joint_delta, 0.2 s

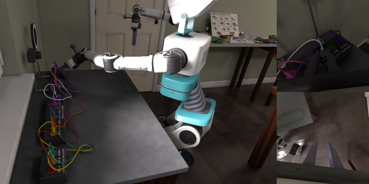R joints 117 43 -109 73 -72 96 9, 539 -317 922, 0 -1 -100, 32 -95 1, 30. L joints 79 15 -87 44 -146 49 66, 820 231 786, 78 22 -58, 26 -97 -1, 21. Torso joints 213. Base. Camera -202 1166 1370, 36 -80 -47, -89 -45 9

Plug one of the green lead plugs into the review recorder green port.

R500500500501500500500500 L526538519583560575462500 B500500500
